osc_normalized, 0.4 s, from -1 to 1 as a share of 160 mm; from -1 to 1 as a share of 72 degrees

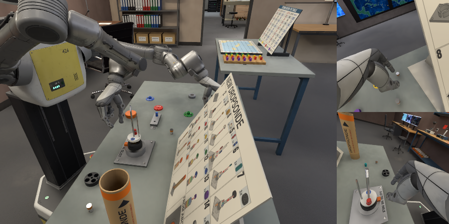R 474 -88 138, 30 -12 -95, -32 -95 2, 15, tips 15 29 134, 17 72 135, 7 47 81, -11 44 71. L 780 193 114, 10 -30 -95, -97 -26 -2, 17, tips 15 -27 134, 17 -74 135, 7 -47 80, -11 -43 71. Base. Camera 933 -574 566, -38 77 -52, 90 43 -1

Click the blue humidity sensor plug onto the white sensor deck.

[0.045, 0.435, -0.063, -0.011, 0.017, 0.450, 0.71, 0.000, 0.000, 0.000, 0.000, 0.000, 0.000, 0.000, 0.000, 0.000, 0.000, 0.000, 0.000, 0.244, 0.196, -0.098, 0.004, 0.002, 0.009, 0.68, 0.000, 0.000, 0.000, 0.000, 0.000, 0.000, 0.000, 0.000, 0.000, 0.000, 0.000, 0.000, 0.000, 0.000, 0.000]
